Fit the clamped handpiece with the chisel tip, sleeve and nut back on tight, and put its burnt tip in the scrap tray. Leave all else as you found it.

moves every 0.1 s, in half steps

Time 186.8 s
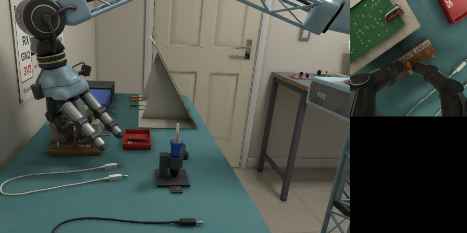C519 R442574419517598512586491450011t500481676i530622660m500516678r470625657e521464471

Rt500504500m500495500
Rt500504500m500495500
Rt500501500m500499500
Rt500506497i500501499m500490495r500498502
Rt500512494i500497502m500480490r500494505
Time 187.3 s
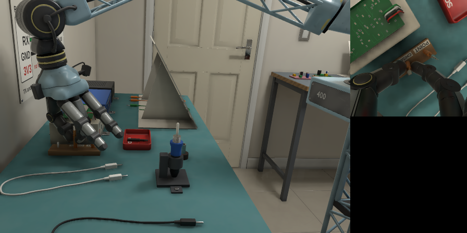C519 R442574419517598512586491450005t500485676i530621660m500513678r470624657e521464471

Rt500516493i500494505m500475487r500491508
Rt500514493i500493506r500492507
Rt500515494i500494504r500492506
Ri500495503r500492506
Rt500514494i500495503
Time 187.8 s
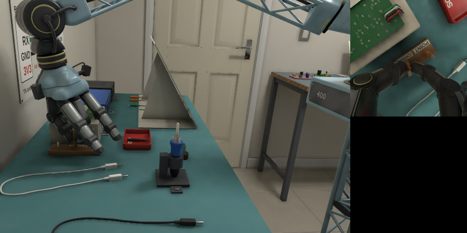C519 R442574419517598512586491450002t500486675i530611668m500512677r470612668e521464471

Ri500493504r500498501
Ri500493504
Ri500493504
R500490500i500494503r500497502
R500476500r500495503
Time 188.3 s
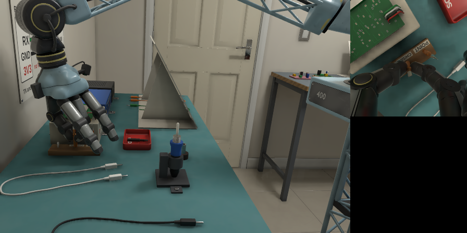C519 R442572419517598512586491450002t500486675i530600674m500512677r470606671e521464471

R500464500
R502464500i500497501r500498501
R502474500i500497501r500498501
Ri500497501
hold
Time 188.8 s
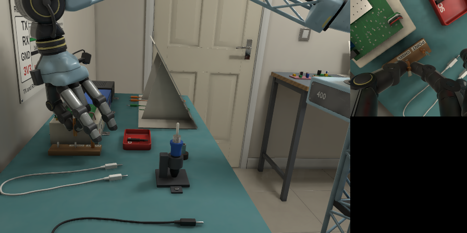C519 R442566420517598512586491450002t500486675i530595676m500512677r470602673e522460471

hold
R502482498500486500500r500498501
R506468496500472500500
R518464491500464500500
R528474489500462500500
R534480487500462500500
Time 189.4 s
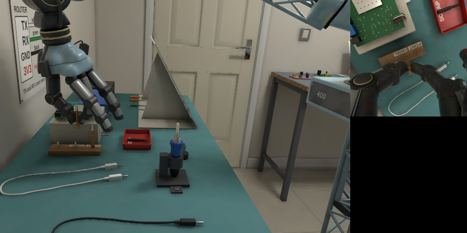C519 R446560418513598516596492472002t500486675i530595676m500512677r470600674e525455472

R539480485500462500500
R541482481500462498500
R541482481500462498500
R541484483500464500500e518480515
R543484485500464500500
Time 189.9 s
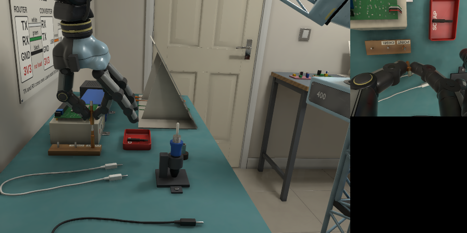C519 R456555414507598520599492507002t500486675i530595676m500512677r470600674e530447475

R543484483500462498500
R543484481500462498500
R543484481500464498500
R543484483500464500500
R543484483500462500500
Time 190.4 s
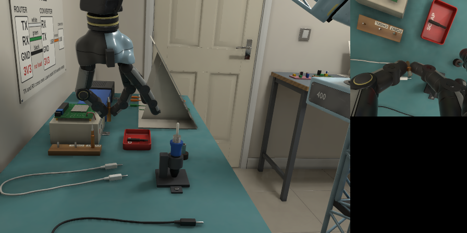C519 R467551409500598521591492540002t500486675i530595676m500512677r470600674e536441478

R543484483500462498500
R545484481500462498500
R545486483500464498500e517486519
R543484483500464500500e517488519
R543486483498462500500
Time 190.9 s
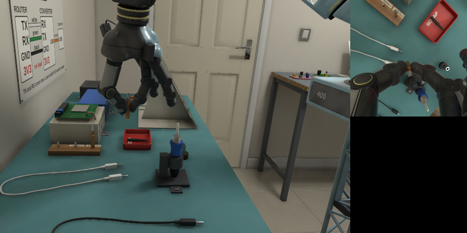C519 R479547404492598520571491569002t500486675i530595676m500512677r470600674e541436481

R543486483500462498500
R543484483500464498500
R543486483500464498500
R543486483500462500500
R543486483500462500500
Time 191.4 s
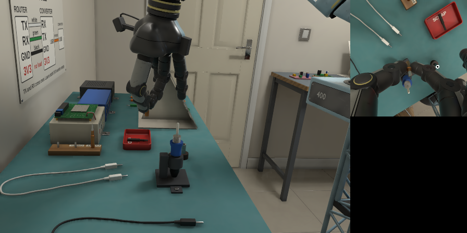C519 R490543400486598516543491590002t500486675i530595676m500512677r470600674e546432485

R543486483500462498500
R543486485498464498500e513500522
R541488485498464498500e513502524
R541490485500462500500e511502522
R539492485500462500500
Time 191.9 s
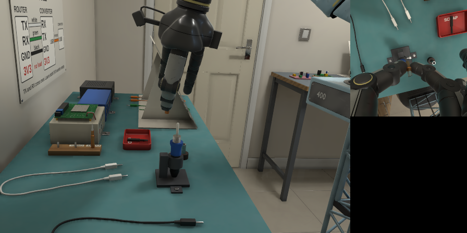C519 R501540396482598510509491599002t500486675i530595676m500512677r470600674e550431490

R530500489500464498500
R520508493500470498500
R510508496500482500500
hold
hold
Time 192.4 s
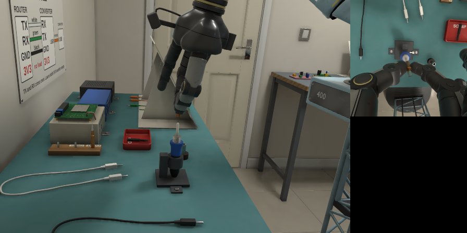C519 R506540394480598506488491599002t500486675i530595676m500512677r470600674e551433493

hold
R500502500
R500504500
R500508500
R500510498
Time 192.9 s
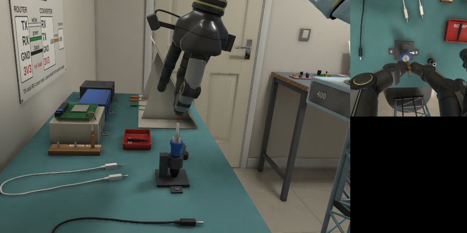C519 R506541394480598506488491599002t500486675i530595676m500512677r470600674e550433493

R502510498
R500510500
R500510500
R500510500
R500510500500498500500
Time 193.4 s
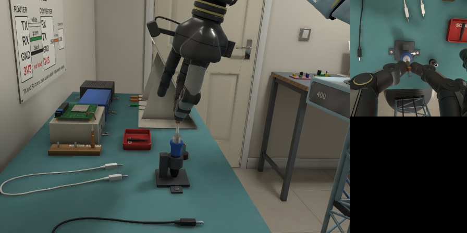C519 R506544393480598506488491599002t500486675i530595676m500512677r470600674e549434493

R500510500
R500510500
R500510500
R500510500
R500510500
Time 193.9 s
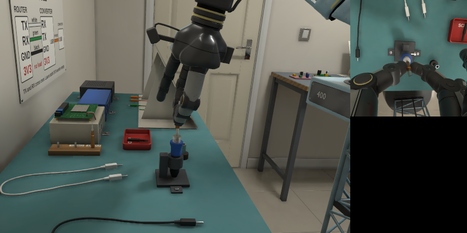C519 R506547394480598506487491599002t500486675i530595676m500512677r470600674e548435493

R500512500
R500512500
R500510500
R500510500
R500510500
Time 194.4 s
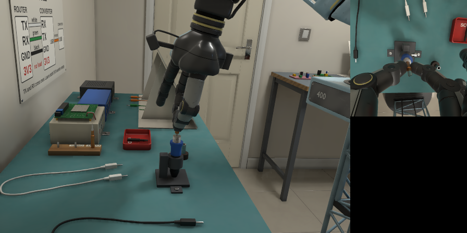C519 R506550394480598506487491599002t500486675i530595676m500512677r470600674e546436492

R500510500
R500510500
hold
R500500500
hold
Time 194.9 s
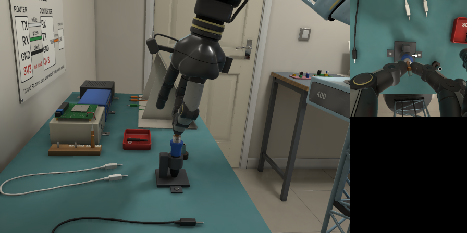C519 R506551394480598506487491599002t500486675i530595676m500512677r470600674e546437492

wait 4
Rt500513495m500478490r500499500
Rt500506498m500490496
Rt500499500m500499500r500501500
Rm500501500
Rt500499500
Rm500500499r500499500
Rt500498500m500501500
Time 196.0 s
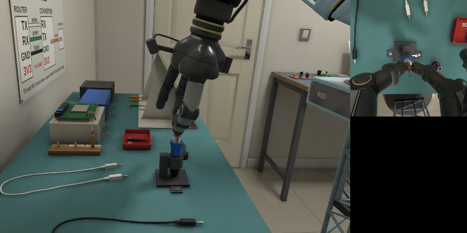C519 R506551394480598506487491599006t500484675i530595676m500514678r470601674e546437492

Rt500494500i500505497m500506500r500504497
Rt500491500i500516491m500508500r500514491
Rt500494500i500517491r500516490
Ri500520487m500503500r500516489
Ri500515489r500512491
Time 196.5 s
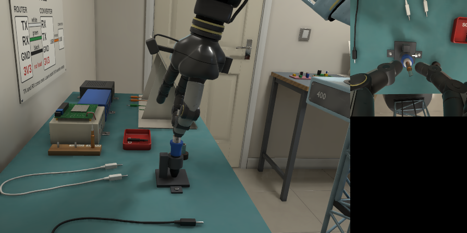C519 R506551394480598506487491599021t500477675i530613666m500522678r470616664e546437492

Ri500511492r500508493
R500484500i500506495
R502464500t500499501r500503498
R502444500i500501499r500504496
R500434500r500503497
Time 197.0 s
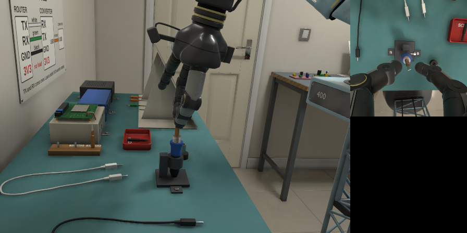C519 R506546394480598506487491599022t500476676i530624657m500522678r470623659e549434493

R503444522498490502500
R512462554498478506500e558500572
R517484581498472506500
R519500589498472506500
R517522585498474506500
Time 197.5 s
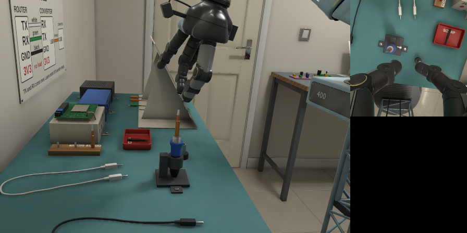C519 R508536406475597501472492596023t500476676i530624657m500522678r470625657e565434511

R517542581498476506500
R512566562498482504500
R507586536498490502500e501554542
R504596514e471552519
R502596504e458550505
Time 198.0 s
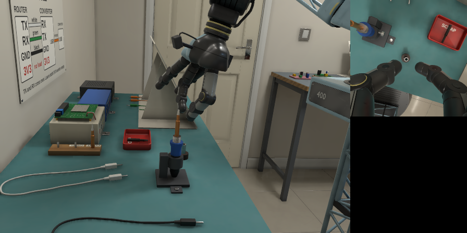C519 R511552421472596494457493590023t500476676i530624657m500522678r470625657e570447526

R502580502
R500558500
R500532500
R502512500
hold
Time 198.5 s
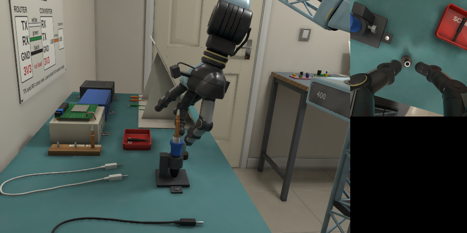C519 R512568421472596494457493590023t500476676i530624657m500522678r470625657e564454525

R500500500
hold
R500510500
R500524498
R498536498e480528501
R498538500e482532505
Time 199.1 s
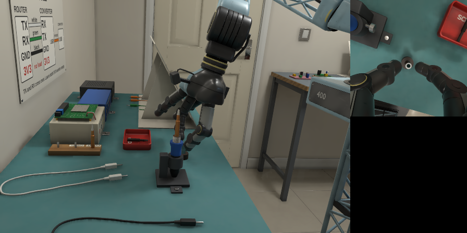C519 R511572421472596494457493590023t500476676i530624657m500522678r470625657e561457525

R500528502
hold
hold
R502500500
hold
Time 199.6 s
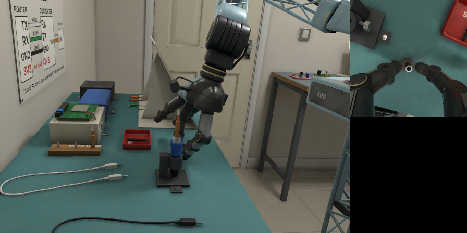C519 R511576421472596495457493590023t500476676i530624657m500522678r470625657e560459525

Rt500504500m500497501
Rt500506500m500496501
Rm500495500
Rt500506500m500494500
Rt500506500m500494500
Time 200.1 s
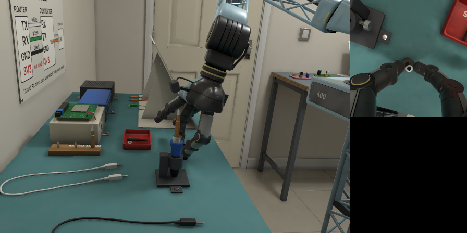C519 R512576421472596495457493590012t500482676i530624657m500517678r470625657e560460525

Rt500506500m500494500
Rt500503499m500495498r500499501
Rt500509496i500495504m500485493r500494505
Rt500515492i500493506m500476487r500493506
Rt500517492i500492506m500474487r500492506
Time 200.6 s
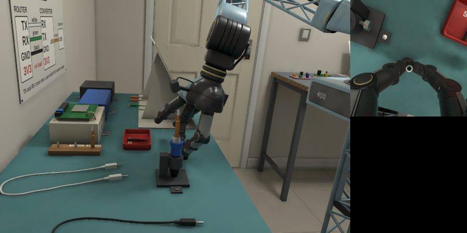C519 R512576421472596495457493590006t500485676i530621660m500514678r470620660e560460525

Rt500517492i500492506m500473487r500492506
Ri500492506m500474487r500492506
Ri500492505r500492505
Ri500492505r500492505
Ri500492505r500492505
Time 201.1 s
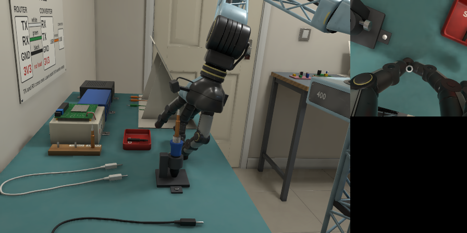C519 R512576421472596495457493590005t500485676i530608669m500514678r470608669e560460525

Ri500492505r500492505
R500490500i500492505r500492505
R500476500i500492504r500492504
R502466500
R502466500
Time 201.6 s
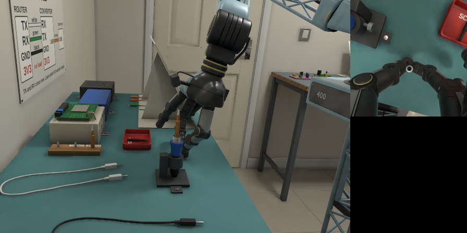C519 R512572421472596495457493590005t500485676i530597675m500514678r470597676e562456525

R500474502
hold
hold
R500500498
Ri500499501r500499501e498508504
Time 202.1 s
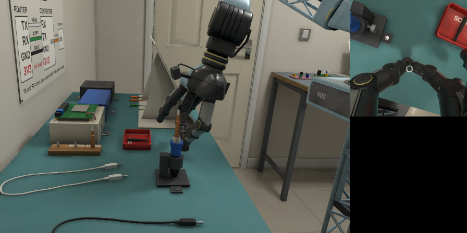C519 R512569422472596495457493590005t500485676i530596676m500514678r470596676e564453525

hold
hold
R500478500
R500454498
R496432486500502502500
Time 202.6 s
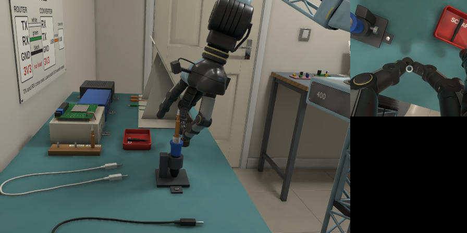C519 R512564421472596495457493590005t500485676i530595677m500514678r470595677e566451525

R493424470e509458478
R490422454500504500500e493462468
R488426444
R486430436500502498500
R486434434500502498500
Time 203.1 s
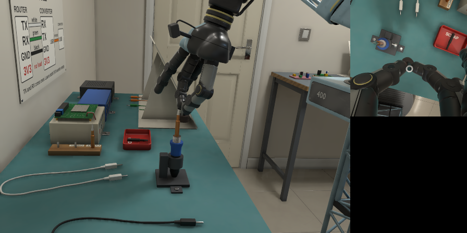C519 R509544409471596496460492591005t500485676i530595677m500514678r470595677e564440516

R486436432500504500500
R486442434
R490462448500502500500
R493486466
R496498486
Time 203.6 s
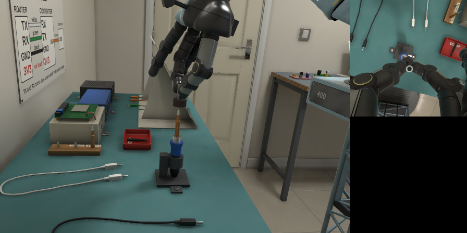C519 R506532395472596497462492592005t500485676i530595677m500514678r470595677e558433503

hold
hold
hold
hold
R500502500e496508504
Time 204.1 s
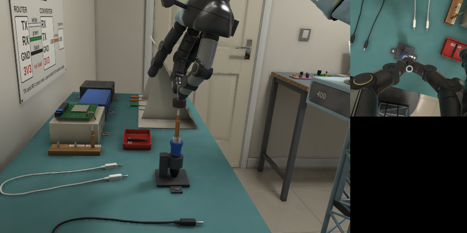C519 R506532394472596496462492592005t500485676i530595677m500514678r470595677e557433503

R500508500
R500512498
R500512498
R500510498
R500510500
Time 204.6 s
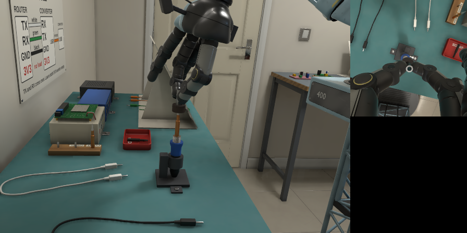C519 R506535394472596496462492592005t500485676i530595677m500514678r470595677e556435503

R500512500
R502512500
R500510500
R500510500
R500510500
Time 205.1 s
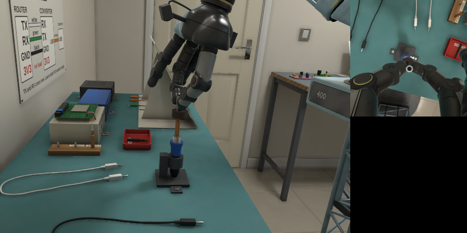C519 R506538394472596496462492592005t500485676i530595677m500514678r470595677e555436502

R500510500
R500510500
R500512500
R500512500
R500510500
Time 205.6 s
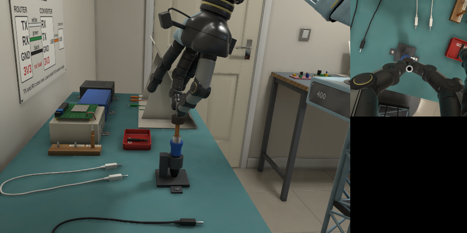C519 R506541394472596496462492592005t500485676i530595677m500514678r470595677e553437502

R500510500
R500512500
R500512500
R502510500
R502510500
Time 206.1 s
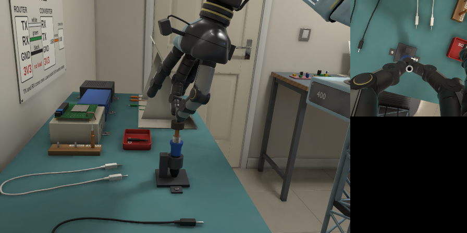C519 R506544394472596496462492592005t500485676i530595677m500514678r470595677e552438501

R500510500
R500512500
R500512500
R500510500
R500510500
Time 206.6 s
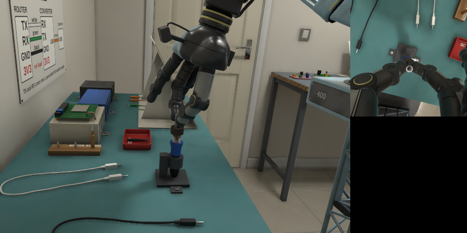C519 R506547394472596496462492592005t500485676i530595677m500514678r470595677e551439501

R500512500
R500512500
R500510500
R500510500
R500508500
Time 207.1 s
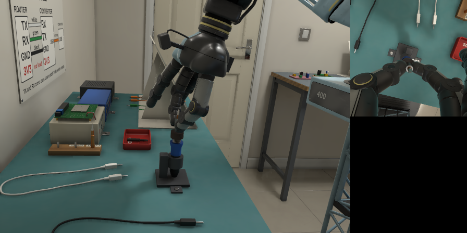C519 R506550394472596496462492592005t500485676i530595677m500514678r470595677e550440501

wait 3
Rt500512495m500481492
Rt500503499m500494498
Rt500499500m500501500
hold
Rt500499500
Rm500500499
Rt500497500m500503500
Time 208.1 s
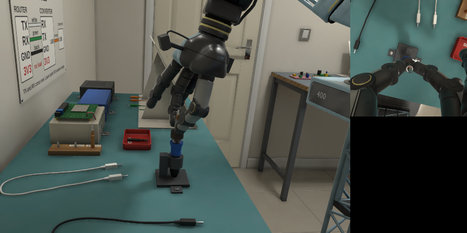C519 R506550394472596496462492592010t500483676i530595677m500516678r470595677e550440500

Rt500492500i500511494m500507500r500511494
Rt500488500i500517491m500510500r500517491
Rt500488500i500517490m500510500r500517490
Rt500492500i500514490r500513491
Rt500496500r500507494
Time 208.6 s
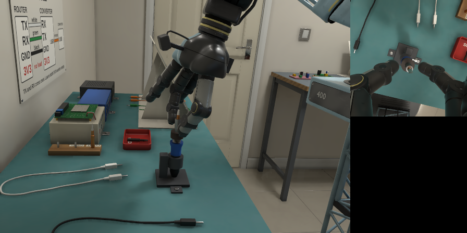C519 R506550394472596496462492592035t500470676i530612667m500528678r470612667e549440500

Ri500507494r500508494
Ri500507494r500507495
Rr500506495
R500502500500500492500r500505495e490516504
R498506500503500484500r500506494
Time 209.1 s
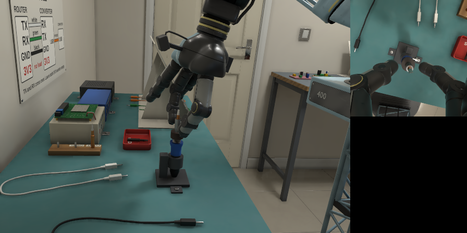C519 R506551394475597497462493592036t500469676i530614666m500529678r470620661e549441501

R494508500503498480500i500506495
R496508500503498480500r500504497
R496514500503500480500
R496520500503500480500t500503500i500510491m500498500
R496524498503500480500t500506500m500495500
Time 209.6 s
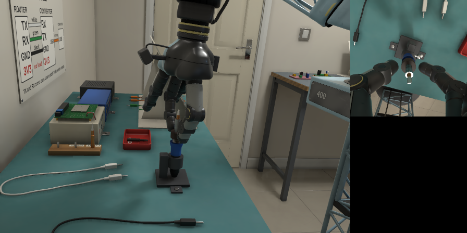C519 R505555394493600499460499592034t500470676i530617664m500528678r470625657e543448500

R498522500503500482500m500495500
Rt500506500i500507494m500495500
R500504500502502496500t500501500m500498500
R500500500500506500500t500507497i500503497m500489496r500498502
R500500500500516500500t500515494i500498502m500478491r500495505
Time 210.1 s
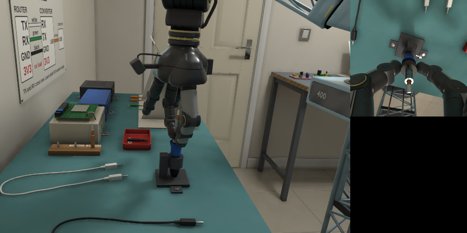C519 R505557394500600500463500593022t500476675i530621660m500522678r470624658e539452498

R500498502500538500500t500520492i500493505m500470487r500491507
R500498500500558500500i500492506r500492507
R500498500500574500500t500520492i500492506m500471487r500492506e511470484
R500498500500582500500t500519493i500492505m500472488r500492506
R500498500500586500500t500518493i500492505m500473489r500492505
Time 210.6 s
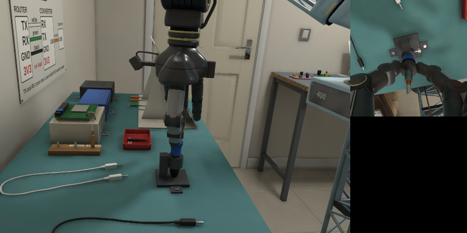C519 R505557394500600500524500597020t500477675i530609669m500521677r470611668e542445494

R500498500500586502500i500493505m500474489r500492505
R500498500500588500500t500517493i500492505r500493504
R500498500500590500500t500516494i500495503m500475490r500493504e515460474
R500498500500590500500i500501499r500494503
R500498500500590502500i500501499r500495503
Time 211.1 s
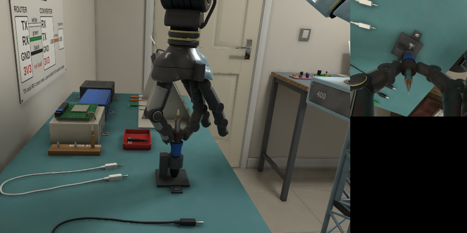C519 R505557394500600500584499555020t500477675i530602674m500521677r470601673e546433487

R500498500500590502500i500499500m500476490r500496502
R500498500498592500500
R498498500498594500500t500515494i500496502m500477490
R498498500500594500500i500496502r500498500e519460459
R500498500500594500500
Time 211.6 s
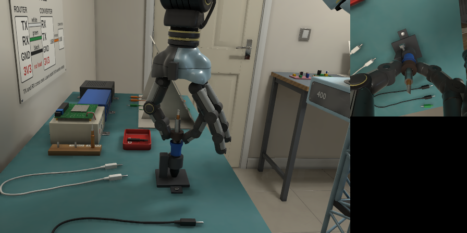C519 R505557394500600500593500464021t500478675i530598675m500521677r470596676e551421476

R500498500500594500500i500497501m500476490r500498501
R500498500500596502500
R498498498500598502500e522464451
R500498500500600500500i500498501
R498498500500600500500
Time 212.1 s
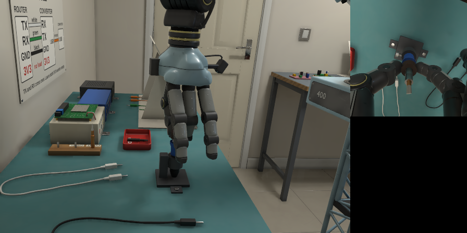C519 R505557394500600500529500404021t500478675i530595676m500521677r470595676e557411463

R498498500500600500500
R498498500500596500500
R498498500500580500500
R500498500500562500500
R500498500500554500500
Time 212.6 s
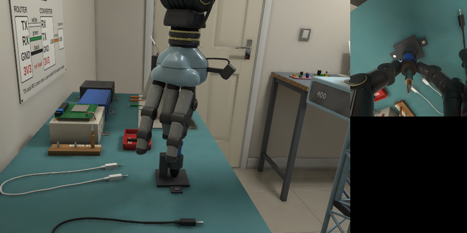C519 R505557394500600500456500410021t500477675i530594677m500521677r470595677e562405451

R498500500500550500500t500511496m500483493e515486460
R500498500500542500500t500503499m500495498e524480441
R500498498500534500500t500499500m500501500e528478431
R498498500500522500500
Rm500501500e509494476
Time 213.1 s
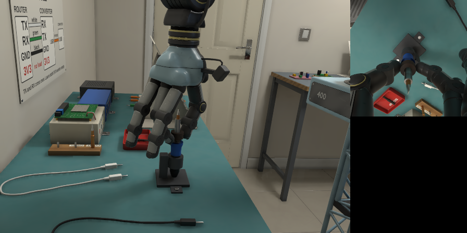C519 R505557394500600499430500429025t500475676i530594677m500522678r470595677e567401439

Rt500500499m500501500
Rt500498500m500503500
Rt500496500m500504500
Rm500503500
R502500500502496500500i500506497r500505497
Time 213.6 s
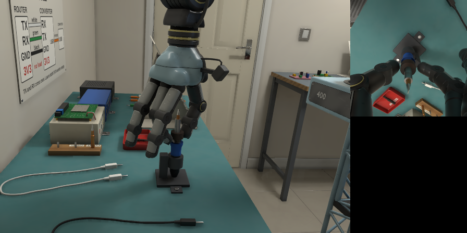C519 R505557394500600500430500428032t500471676i530594677m500526678r470595676e567401438

R502500500502474500500i500517491m500501500r500517491
R500500500500446500500t500499500i500517491m500501500r500517491
R500500502500422500500i500516490m500501500r500516490
R500500500500406500500i500512491r500514489
R500500500500400500500i500510492r500511491e480516549
